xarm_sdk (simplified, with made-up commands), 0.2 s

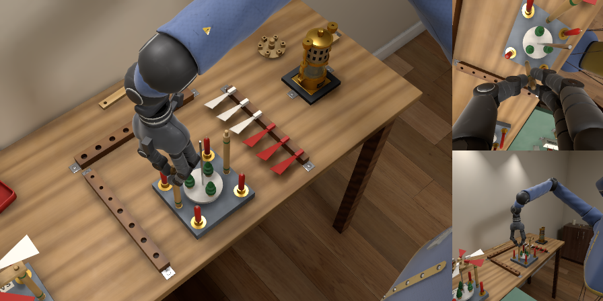R 650 139 1020, -7 -1 -100, -97 -22 7, 0, tips 0 -10 177, 15 14 179, -15 11 178. Base. Camera 192 506 1972, 35 -42 -84, -76 -64 0
arm.set_servo_cartesian([649.6, 138.7, 1020.3, 176.1, 0.1, -77.1])
arm.set_gripper_position(1)
arm.move_thumb(0.0, -10.3, 176.6)
arm.move_index(15.2, 13.5, 178.6)
arm.move_middle(-15.2, 11.4, 178.2)
base.move(0.0, 0.0, 0.0)

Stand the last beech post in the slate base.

arm.set_servo_cartesian([650.3, 139.1, 1016.2, 176.2, 0.1, -77.1])
arm.move_thumb(0.0, -6.6, 175.6)
arm.move_index(15.2, 9.7, 177.4)
arm.move_middle(-15.2, 8.9, 177.3)
